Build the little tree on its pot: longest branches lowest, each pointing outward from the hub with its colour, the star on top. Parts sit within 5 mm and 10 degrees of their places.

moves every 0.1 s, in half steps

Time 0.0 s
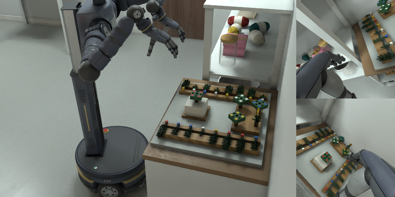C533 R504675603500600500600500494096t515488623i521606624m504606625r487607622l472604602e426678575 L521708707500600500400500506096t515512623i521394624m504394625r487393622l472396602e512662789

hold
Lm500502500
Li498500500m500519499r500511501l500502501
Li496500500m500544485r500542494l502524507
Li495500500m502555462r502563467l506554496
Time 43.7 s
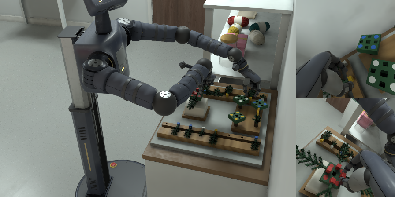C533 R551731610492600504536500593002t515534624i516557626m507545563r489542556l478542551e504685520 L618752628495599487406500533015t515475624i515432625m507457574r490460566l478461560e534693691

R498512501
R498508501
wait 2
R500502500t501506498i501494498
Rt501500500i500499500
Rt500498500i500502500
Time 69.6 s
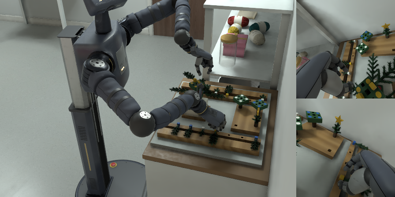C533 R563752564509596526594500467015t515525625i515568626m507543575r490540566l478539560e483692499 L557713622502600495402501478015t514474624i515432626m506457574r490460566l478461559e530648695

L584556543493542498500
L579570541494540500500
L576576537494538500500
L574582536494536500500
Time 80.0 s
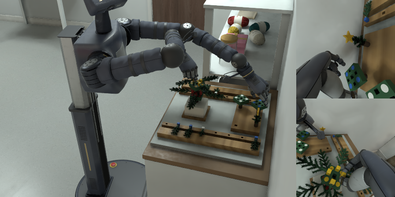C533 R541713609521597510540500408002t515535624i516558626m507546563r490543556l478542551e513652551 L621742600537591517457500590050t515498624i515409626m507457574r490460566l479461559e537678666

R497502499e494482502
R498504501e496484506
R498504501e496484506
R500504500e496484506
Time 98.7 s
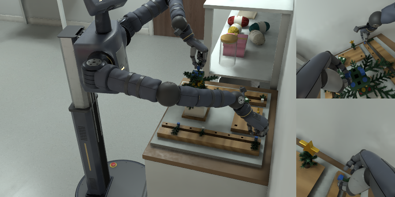C533 R606752549505599513594500467016t515525624i515569625m507544574r490540566l478539559e508679525 L547702617495597474405503531001t515464624i516441625m506455563r490458556l478458551e520649718

L500510500
L498510501
L498512501
L500508500
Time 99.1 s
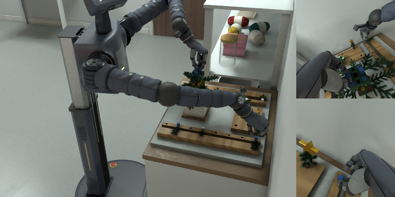C533 R606752549505599513594500467016t515525624i515569625m507544574r490540566l478539559e508679525 L547704618495596474405503531001t515464624i516441625m506455563r490458556l478458551e520650718

L500504500
hold
hold
R497512499t500505500i500497500 Lt501495498i501505498
R497524497 Lt500501500i500501500
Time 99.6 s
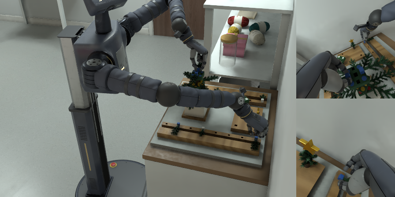C533 R606753549505599513594500467013t515527624i515567625m507544574r490540566l478539559e508679525 L547704618495596474405503531002t515464624i516440625m506455563r490458556l478458551e520650718

R499526496i500497500 Lt500502500i500499500
R502518499t500504500i500497500 Lt500502500i500497500
R500510500i500497500 Lt500503500i500496500
Rt500503500i500497500 L500496500t500509500i499492500m500500502r500501502l500501501
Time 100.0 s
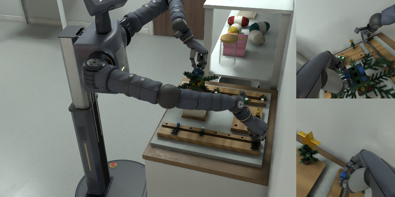C533 R606757549505599513594500467007t516532624i515564625m507544574r490540566l478539559e508682526 L547704618495596474405503531007t515467624i516437625m506455563r490458556l478458551e520650718

Rt499504500i500497500 L502478499t500517500i499484500m500501506r500503503l501502505e494482500
Ri500497500 L508462497502504499500t500523500i499478500m500501504r500501506l500501504
Rt500504500i500496500 L535460492504514499500t500523500i500478500m500500506l501502504
Rt500499500i500496500 L567468486508526497500t500516500m500500505r500501503l500501504
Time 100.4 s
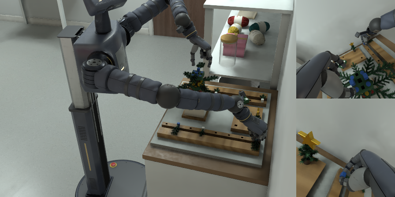C533 R605757549505599513594500467003t515535625i515561625m507544575r490540566l478539559e508682526 L552697617494597477407503537044t515492625i515412625m506456570r490460562l478461556e520647718

Rt500501500i500501500 L595490482511536496500i500494500m500500505r500500502l501501504
R502498499t500505498i500497498m500500499r500500499 L607514480513542494500m500501503r500500502
R502480499t501511497i501493498m500500497r500500497l501501498 L608540482513544494500r500500502e537534454
R497454503500498500500t501512496i502490497 L601558487512544492500m500500501r500500502e536542452
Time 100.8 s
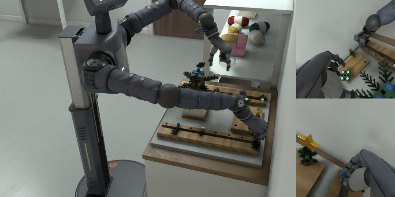C533 R606754549505599513594500467001t515536624i516560625m507544573r490540564l479540558e508681525 L574702613491599488423501564050t515498625i515409625m506457574r490460564l479461559e526652710

R483430518500488500500t501510497m500500497r500500497l501501497e490450476 L594574489509542490500e536556452
R468418536500474500500t501510497i502489497m500500497r500500497 L586586492509540490500r500499501e534566450
R455418553500462500500m500500497r500500497l500500498 L578596494509536489500e531570447
R445424563498454501500m500500497r500500497l500500498 L571602497507534489500e523574450
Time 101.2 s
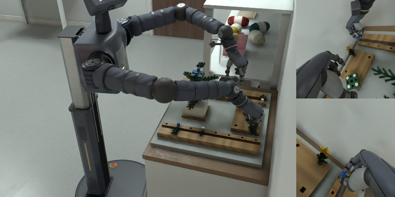C533 R598738557503599513599499487001t515536624i516559625m507544569r490540561l479540555e504670519 L592720612496600497444500583050t515498625i515409625m506456574r490460566l479461559e533664699

R441428569499452503500m500500497r500500497l500500498 L560606496506530492500e517574450
R440430571501450502500 L547604497504524492500
R438432572500448500500m500500497r500501497l500501498 L529584499502514495500
R438434572500448500500 L513560502501506496500
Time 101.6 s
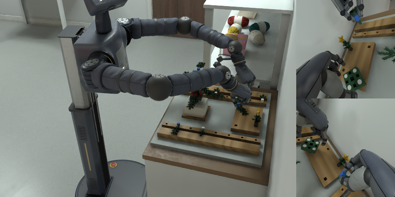C533 R585723572498599512597499523001t515536624i516559625m507544566r490541558l479541553e499663513 L601739612499600500456500590050t515498625i515409625m506456574r490460566l479461559e536679689

R438434572501448502500i501490496m500500497l500501498 L504528501
R437434574501448502500 L500510500
R439436574498448501500m500501498r499501499l500501499e497480503 L500500500502500499500
R439440574500448500500e503482509
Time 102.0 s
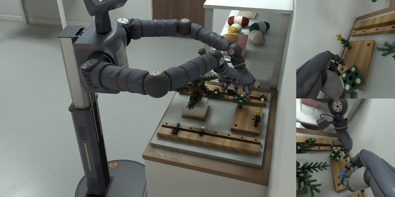C533 R572709587494599509582500558001t515536624i516559625m507545563r490542556l478542551e498659512 L602742612500600500457500590050t515498625i515409625m506456574r490460566l479461559e536681688

R437444574500448500500 L500500500500500500500
R435448575501448502500r500502499
R435452575501448502500
R436460573500450500500
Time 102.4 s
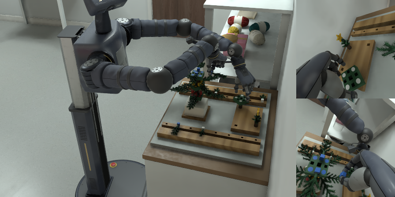C533 R558699602491599507554500584001t515536624i516559625m507545563r490543556l478542551e500657516 L602742612500600500457500590050t515498625i515409625m506456574r490460566l479461559e536681688

R445476563500458500500e518496528
R459490546500470500500
R479504524501484502500
R494514506501494502500
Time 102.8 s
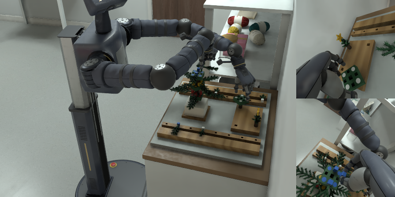C533 R551697611490599504537500593001t515536624i516559625m507545563r490543556l478542551e503657521 L602742612500600500457500590050t515498625i515409625m506456574r490460566l479461559e536681688

R500514500
R500508500
R500504500
hold
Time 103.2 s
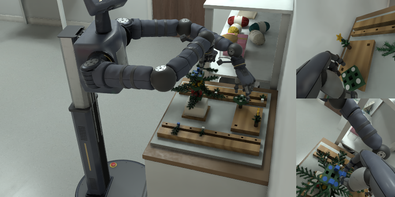C533 R551699610489599504537500593001t515536624i516559625m507545563r490543556l478542551e504658521 L602742612500600500457500590050t515498625i515409625m506456574r490460566l479461559e536681688

hold
hold
R499500498503500497500
R496500495509498490500
R496500493509498489500
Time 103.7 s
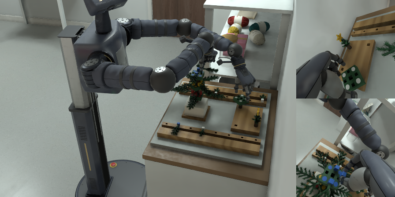C533 R551699610492599507537496593001t515536624i516559625m507545563r490543556l478542551e503660519 L602742612500600500457500590050t515498625i515409625m506456574r490460566l479461559e536681688

R496500495506500494500
R499502498
R501504502500500500500
R501506502
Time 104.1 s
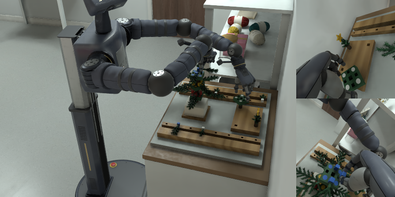C533 R551700610495599510537492593001t515536624i516559625m507545563r490543556l478542551e502661517 L602742612500600500457500590050t515498625i515409625m506456574r490460566l479461559e536681688

R500506500
R499508498
R499508498
R498510501
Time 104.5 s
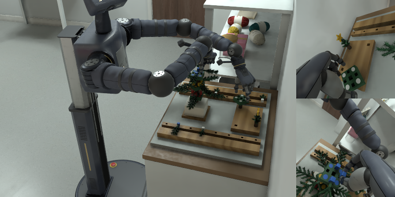C533 R551701609495599510536493593001t515536624i516559625m507545563r490543556l478542551e502662517 L602742612500600500457500590050t515498625i515409625m506456574r490460566l479461559e536681688

R499512503
R500512500
R500510500
R500506500
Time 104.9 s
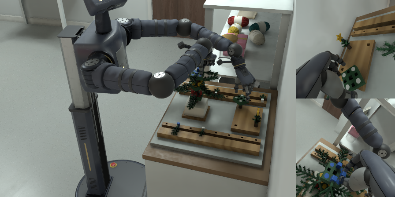C533 R551704610495599510536493593001t515536624i516559625m507545563r490543556l478542551e502663516 L602742612500600500457500590050t515498625i515409625m506456574r490460566l479461559e536681688

hold
hold
Rt501508498i501493498
Rt500503499i500498499
Rt500499500i500501500
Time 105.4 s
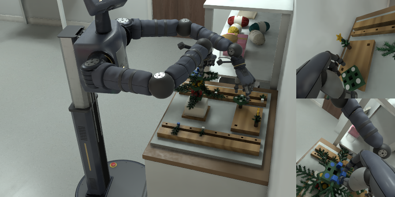C533 R551704610495599510537493593002t515536624i516560625m507545563r490543556l478542551e502663516 L602742612500600500457500590050t515498625i515409625m506456574r490460566l479461559e536681688

Rt500498500i500502500
Rt500497500i500503500
Rt500496500i500504500
Rt500492500i499506500m500498503r500498504l501498503
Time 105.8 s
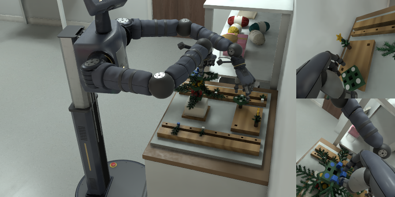C533 R551704610495599510536493593008t515532624i516564625m507545563r490543556l478542551e502663516 L602742612500600500457500590050t515498625i515409625m506456574r490460566l479461559e536681688

Rm500499503l500499503
Rm499499508r500498507l500499504
Rr500500504l500499502
Ri500501500m500500504r500500502l501498504
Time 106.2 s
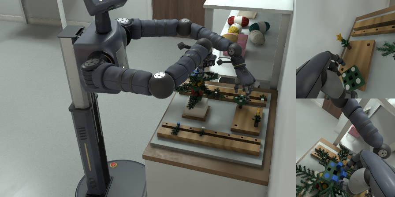C533 R551704610495599510536493593015t515526624i515568625m506543570r490541562l478540556e502663516 L602742612500600500457500590050t515498625i515409625m506456574r490460566l479461559e536681688

Rm500500502r500500502
Rm500500502r500500502l501499503
Rm500500502r500500502
R500496500m500500502r500500502l500500501
R497482499m500500502
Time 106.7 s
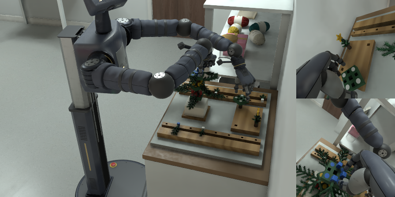C533 R551704610495599510537493593015t515526624i515569625m506543573r490541565l479539559e502663516 L602742612500600500457500590050t515498625i515409625m506456574r490460566l479461559e536681688

R494466496499496498500r500499501e496480499
R483462482498484494500e490484491
R468470469495470491500e485496480
R452480453496458489500e476508468
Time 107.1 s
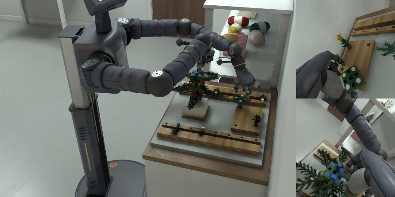C533 R547697606498600508526493596015t515526624i515569625m506543574r490540566l478539559e500661514 L602742612500600500457500590050t515498625i515409625m506456574r490460566l479461559e536681688

R443490443495450487500
R439500438497448484500
R436512437499448484500
R437528439499448484500
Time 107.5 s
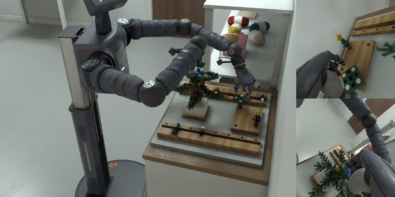C533 R535697594507600507489494599015t515526624i515569625m506543574r490540566l478539559e492666505 L602742612500600500457500590050t515498625i515409625m506456574r490460566l479461559e536682688

R440540442501448483500e456532458
R446552447501448485500
R452562451504448486500
R459570461506448485500
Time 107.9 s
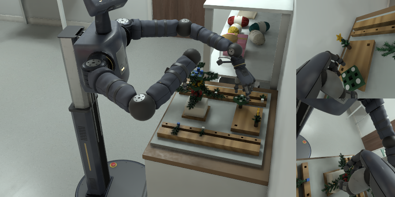C533 R524707582516598513452497588015t515526624i515569625m506543574r490540566l478539559e483674496 L602742612500600500457500590050t515498625i515409625m506456574r490460566l479461559e536682688

R468576469507448485500
R480584477508448487500e488544496
R489590485509448489500e499540504
R496596493509450489500
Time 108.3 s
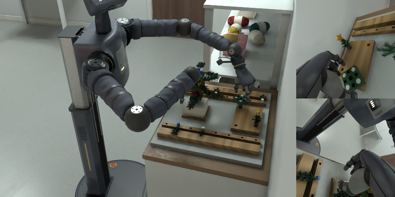C533 R519724577519595526423498563015t515526624i515569625m506543574r490540566l478539559e480683495 L602742612500600500457500590050t515498625i515409625m506456574r490460566l479461559e536681688

R502600499509452490500
R508598506508460493500
R511594507507468496500
R508574504505480496500e513530519
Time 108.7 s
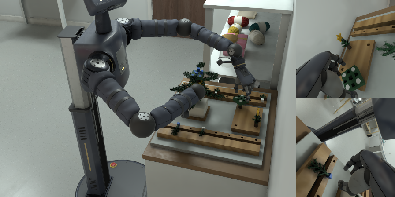C533 R520745578514592537407499537015t515526624i515569625m506543574r490540566l478539559e484695500 L602742612500600500457500590050t515498625i515409625m506456574r490460566l479461559e536681688

R503550503503490497500e508516512
R501524502
R500508500
hold
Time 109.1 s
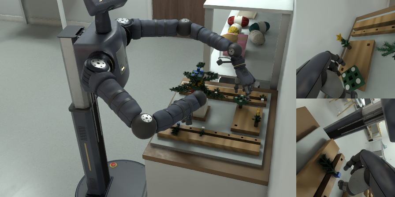C533 R521752579514591539406500533015t515526624i515569625m506543574r490540566l478539559e484697501 L602742612500600500457500590050t515498625i515409625m506456574r490460566l479461559e536681688

hold
R497512499t500504500i500497500
R497524499500498500500i500496500
R499526498t500504500
R500518500t500504500i500496500
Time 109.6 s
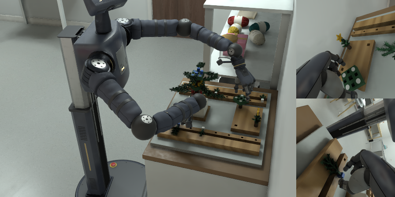C533 R521756578513591539405500532010t515529624i515566625m506543574r490540566l478539559e484699502 L602742612500600500457500590050t515498625i515409625m506456574r490460566l479461559e536681688

R500510500t500504500i500496500
Ri500496500
Rt500504500i500496500
Rt500504500i500496500
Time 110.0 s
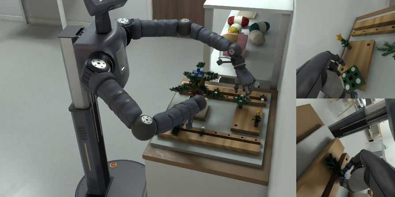C533 R521757578513591539405500532004t515534624i515562625m506543574r490540566l478539559e484699502 L602742612500600500457500590050t515498625i515409625m506456574r490460566l479461559e536681688

Rt500504500i500495500
Rt500501500i500498500
Rt501505498i501495498m500500499r500500499
R498496501t501510496i501491496m500500497r500500497l501500498
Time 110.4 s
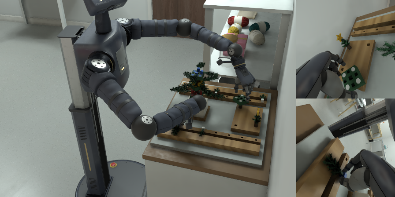C533 R521757578513591539405500532002t515535625i516560626m506543574r490540566l478539559e484699502 L602742612500600500457500590050t515498625i515409625m506456574r490460566l479461559e536681688

R500480500t501511496i502490496
R500456500500502500500i502490497m500500497r500500497l501501497
R496426499500510500500m500500497r500500497
R490404501500520500500m500500497l501500497e485456475
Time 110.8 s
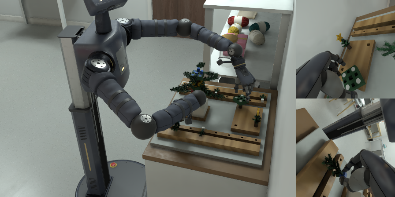C533 R520748578515591538406500535000t515536624i516559625m506543570r490540562l479540556e483696500 L602742612500600500457500590050t515498625i515409625m506456574r490460566l479461559e536682688

R485396505498532501500m500500497r500500497l500500498e474450467
R485398511498544501500e470452468
R489404518501550502500m500500497r500501497l500500498e472458474
R496410527501554502500e478462480
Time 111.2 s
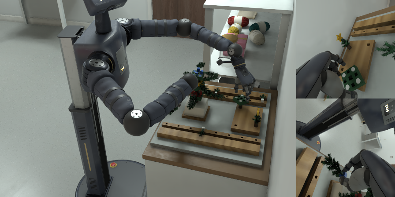C533 R518727580525592532421500561000t515536624i516559625m507544567r490540559l479539554e478686494 L602742612500600500457500590050t515498625i515409625m506456574r490460566l479461559e536682688

R505420534501556502500m500500497r500501498l500501498e490462489
R512426540501558502500e501458496
R518432547501558502500
R524438553498558501500t502510497m500501498r499501499l500501499
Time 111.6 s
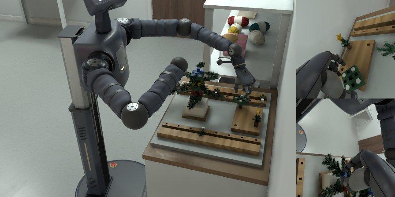C533 R521711588535592519452500588000t515536624i516559625m507544564r490541557l478540552e478677493 L602742612500600500457500590050t515498625i515409625m506456574r490460566l479461559e536681688

R533444559499556503500
R540450562501556502500
R545458563503558501500m500501500r500502499
R547464564502558499500e554436558
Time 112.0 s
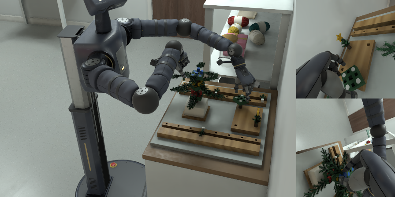C533 R529700600538592503492500600001t515536624i516559625m507545563r490542556l478541551e489666501 L602742612500600500457500590050t515498625i515409625m506456574r490460566l479461559e536681688

R548470562500558500500
R550478559500554500500
R543494547500546500500
R532508531500534500500
